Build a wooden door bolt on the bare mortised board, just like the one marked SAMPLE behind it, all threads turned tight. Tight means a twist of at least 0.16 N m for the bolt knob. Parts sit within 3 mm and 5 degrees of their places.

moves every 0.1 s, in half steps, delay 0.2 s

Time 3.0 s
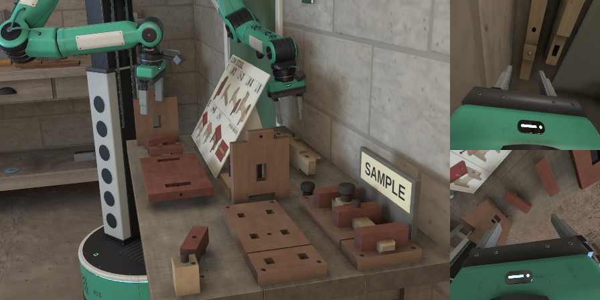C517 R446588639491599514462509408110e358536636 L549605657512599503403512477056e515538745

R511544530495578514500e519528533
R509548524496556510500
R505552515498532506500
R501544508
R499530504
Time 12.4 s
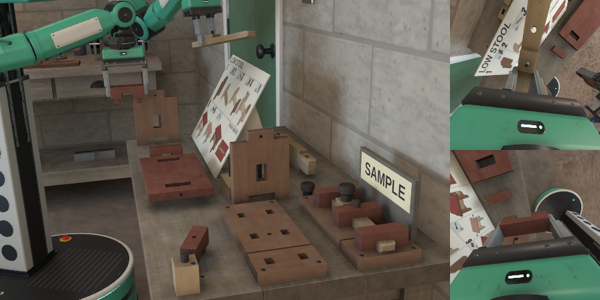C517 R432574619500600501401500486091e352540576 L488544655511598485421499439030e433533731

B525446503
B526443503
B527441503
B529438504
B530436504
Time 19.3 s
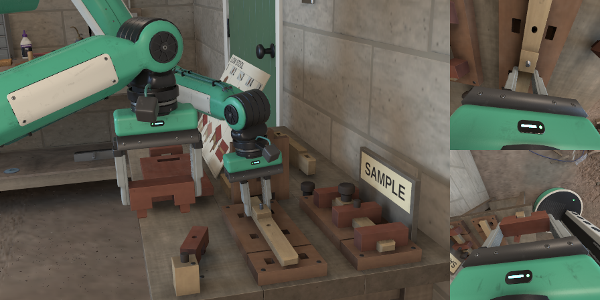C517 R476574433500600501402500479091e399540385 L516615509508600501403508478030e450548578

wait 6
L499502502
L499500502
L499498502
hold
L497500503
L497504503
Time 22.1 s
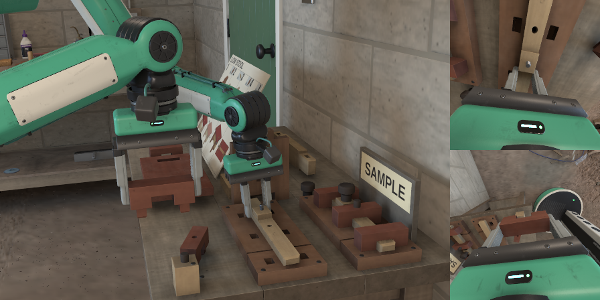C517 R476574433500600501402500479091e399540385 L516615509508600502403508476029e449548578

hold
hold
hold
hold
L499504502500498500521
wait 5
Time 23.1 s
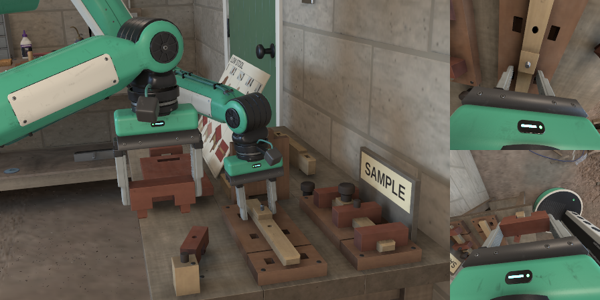C517 R476574433500600501402500479091e400540385 L516616509508600502403508476050e449548578

hold
R518508513e524494503 L499482502
R537518527e550488504 L499464502
R557524542e575478505 L500446500
R567530548e587472510 L499434504500498500500
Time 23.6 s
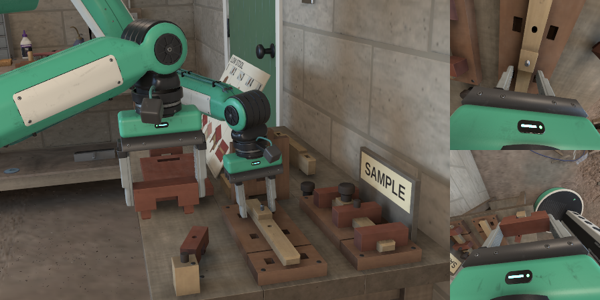C517 R480576435500600500402500479091e404538385 L516612509508600502403508476050e450548579

R574532552e583482530 L493416518498488499500
R576534553 L482406532497476500540
R576534556498500499500 L476402543497468500540
R577536554 L474402549499464502540
R579536556 L472404550499460502526
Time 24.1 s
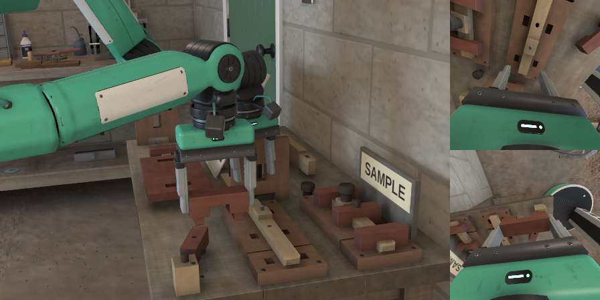C517 R500586448499600500402499479091e425536394 L513591514509600501408508462084e449547586

R579536553 L468412555497456500500
R574538552 L458442572496442502500
R570540548500500497500 L451476590496428502500
R554544539 L444498600496420502500
R533544526 L444508600496420502500
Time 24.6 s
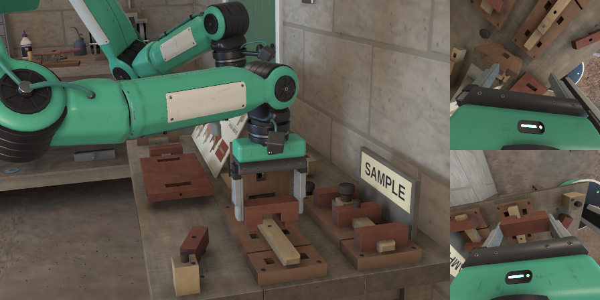C517 R520597461499600499402499479091e441534414 L504573531507600501436506423110e438549594

R515540513 L444520597496422502500
R503532503 L445530593496422502500e393516513
R498518499 L445534593497422503500e394514503
R497506497 L445534593499424502500
L447532594499424502500
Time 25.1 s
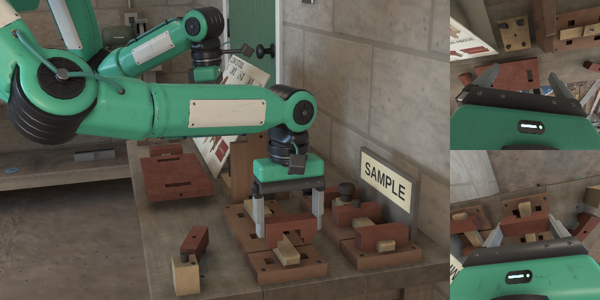C517 R525606465500600499402500479091e445533422 L491579557505600500503500400110e410553601

L447532594497424500500
L447534594499424502500
L447534594499424502500
L447534594500424500500
L445534593500424500500
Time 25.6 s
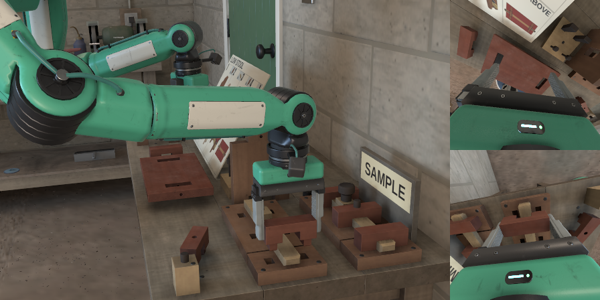C517 R525606465500600499402500479091e445533422 L477588582503600500566498425110e385554596

L447532592500424503500
L448532593500424503500
L448534593502424501500
L449532588502426501500
L456526575500436500500
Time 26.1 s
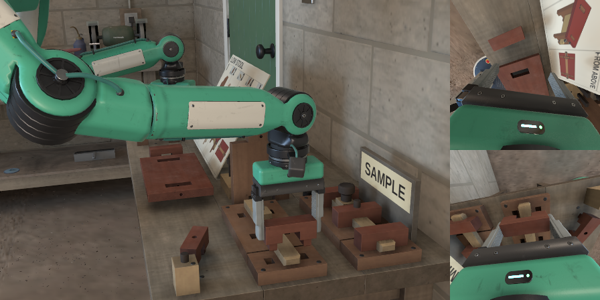C517 R525607465500600499402500479091e445533422 L464597607501600500599499486110e373554585

L464522559500450500500
L481524534502472501500e504502493
L492524512
L497516500
hold
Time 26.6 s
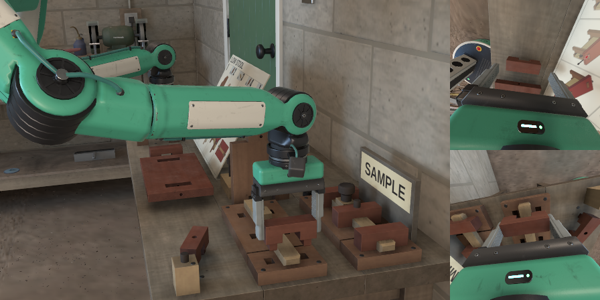C517 R525607465500600499402500479091e445533422 L457604620499600500597501523110e373554580

hold
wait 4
R495498496 L498498496
hold
hold
R498498499
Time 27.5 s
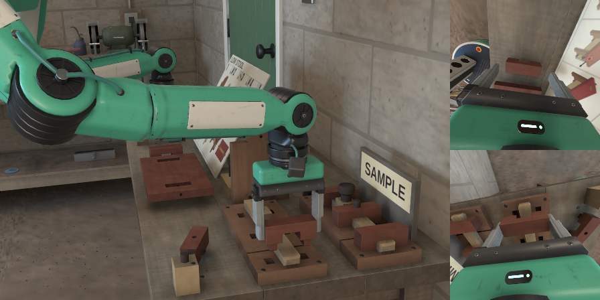C517 R525607465500600499402500479091e444533422 L457605620499600500598501522110e373554580

hold
R498500499
R494514498
R491526498500502500500
R487520497
R488506495
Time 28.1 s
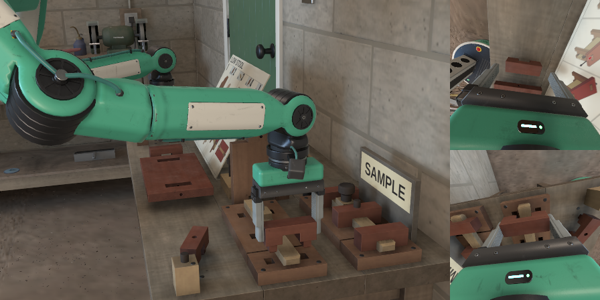C517 R524609464500600499402500479091e444534423 L457605620499600500598500522110e373554580

R488500495
R487498497
R490498499
hold
hold
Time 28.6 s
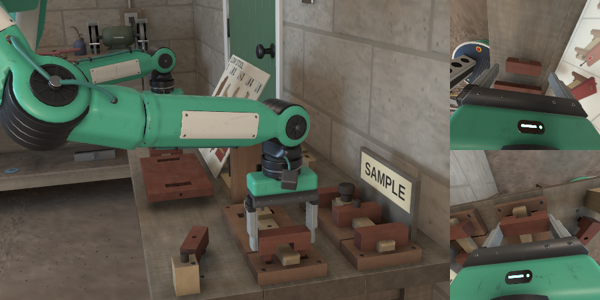C517 R522611464500600499402500480091e442535421 L457605620499600500598500522110e373554580

hold
R507498501
R514498502
R511496502
hold
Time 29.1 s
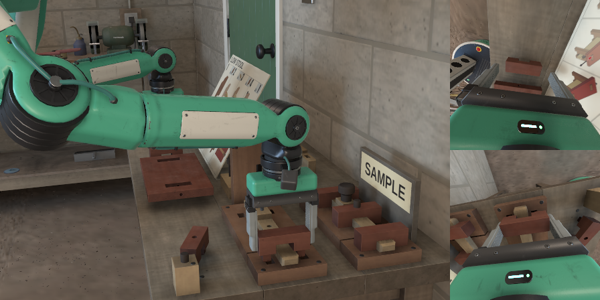C517 R523611464500600499402500480091e443534423 L457605619499600500598500522110e373554580

hold
hold
hold
hold
R498498499
hold
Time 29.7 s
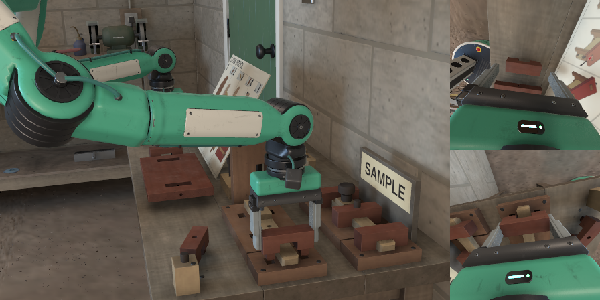C517 R524611464500600499402500480091e444534423 L457605620499600500598501522110e373554580

hold
R498504499
R498508499
R497510500
R497508500
R497510500
hold
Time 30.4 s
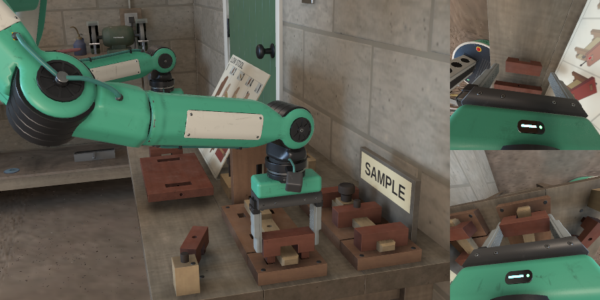C517 R524612464500600499402500480091e444534424 L457605620500600500598500522110e373554580

hold
R496502499
R496496499
hold
R496502499
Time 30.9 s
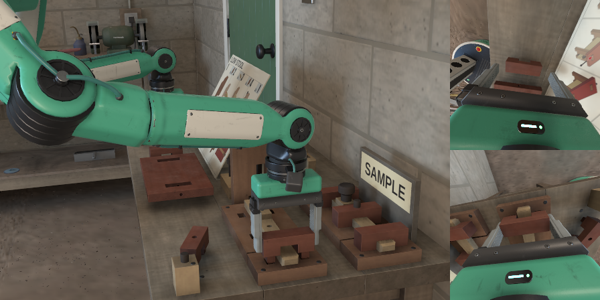C517 R524612464500600499402500480091e444534424 L457605619499600500598501522110e373555580

R497504500
R497508500
hold
hold
hold
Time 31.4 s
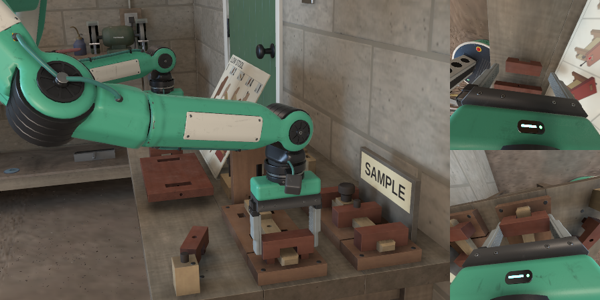C517 R524614464500600499402500480091e444534424 L457605620499600500598501522110e373554580

R498502499
R498508499
R497512500
R498512499
hold
R497502497501500498511
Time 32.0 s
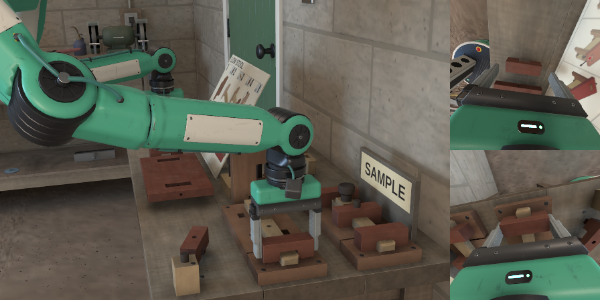C517 R524616464500600499402500480091e444534426 L457605620499600500598500522110e373554580

hold
hold
hold
hold
hold
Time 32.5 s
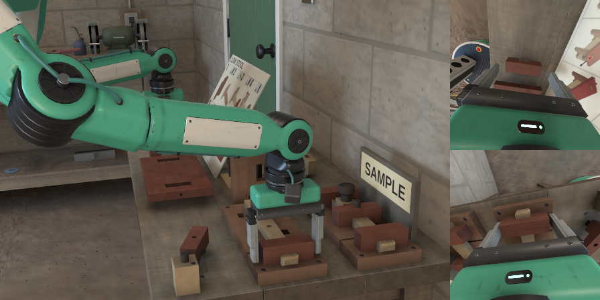C517 R524617464500600500402500480102e444535425 L457605620499600500598500522110e373554580

L497516495501498498500
L495534488
L496540486498498499500
L498532493
L498528496
L498528499
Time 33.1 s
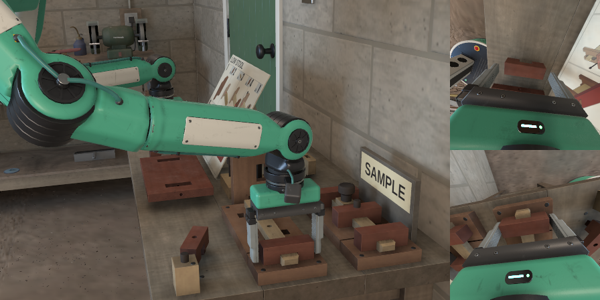C517 R524617464500600500402500480102e444535425 L457612618500600500597500524110e373555577

L498524499
L498518499
L498510499
hold
hold
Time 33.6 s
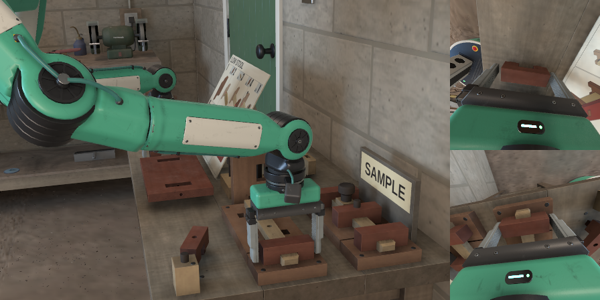C517 R524617464500600500402500480102e444535425 L457618617500600500597500524110e373555576

L497498500501500498460
L497498500501500498460
L498498499500500500460
L498498499500500500460
L498498499500500500490
L498498499500500500490
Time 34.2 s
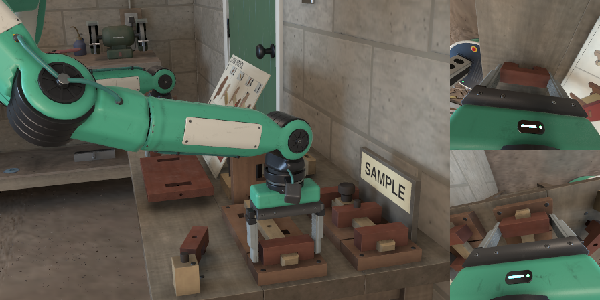C517 R524617464500600500402500480102e444535425 L457618618500600500597500524092e373555576

L498498499500500500490
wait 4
R498482499 L498480499
R498462499 L498462496
R498444499 L503438476
R493438496500502500500 L507424450e498502487
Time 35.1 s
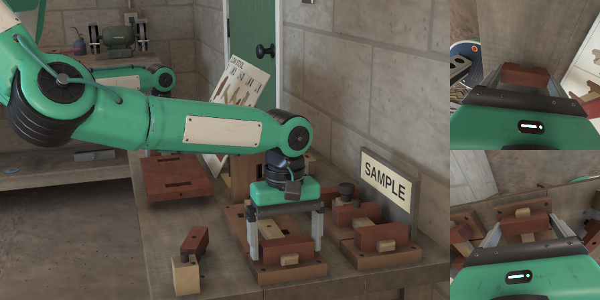C517 R524613464501600500402500480102e444534423 L457615617501600500597499523091e373555576

R469448475500510500500 L513430427e503504476
R442464454500520500500 L518448412e510506461
R424474441502528501500 L522470402e515506449
R421476439502528501500e428524437 L521488396e513504445
R421478439500528503500 L523498395e515504444
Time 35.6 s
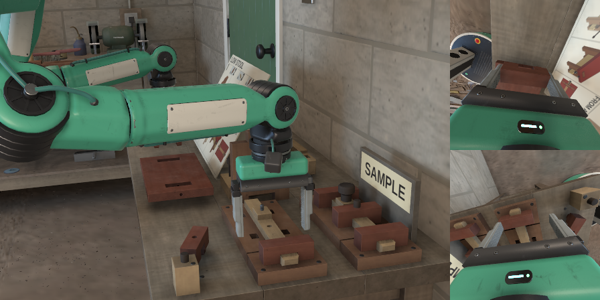C517 R514601457501600500400501492102e434537410 L461600598500600500597499523091e373556567

R421480442500528503500 L525500395e515502444
R428482448500526500500 L527500396e516502451
R437484453500524500500 L527498396498498499500e514502478
R451486465500518503500 L524500396e513502488
R466490478500512503500 L524500396e517504499
